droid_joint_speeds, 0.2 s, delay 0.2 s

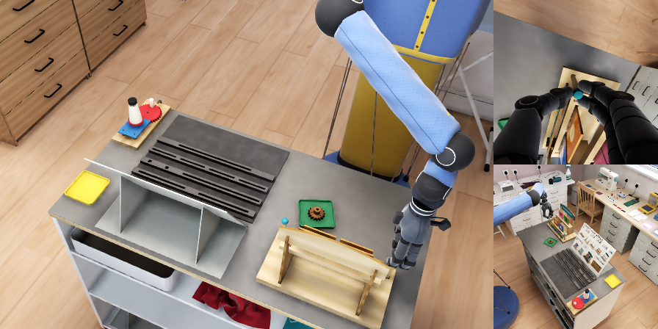R joints 97 -8 -115 62 -69 9 146, 894 213 974, 14 -3 -99, 95 28 13, 7, tips 0 -15 176, 15 13 178, -15 14 178. Torso joints 803. Base. Camera 1704 129 2095, -61 -27 -74, -44 90 3

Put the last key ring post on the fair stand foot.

[-0.03, -0.01, -0.01, -0.02, 0.01, -0.02, -0.01, 1.00, 0.000, 0.000, 0.000, 0.000, 0.000, 0.000, 0.000, 0.000, 0.000, 0.000, 0.000, 0.000, 0.00]
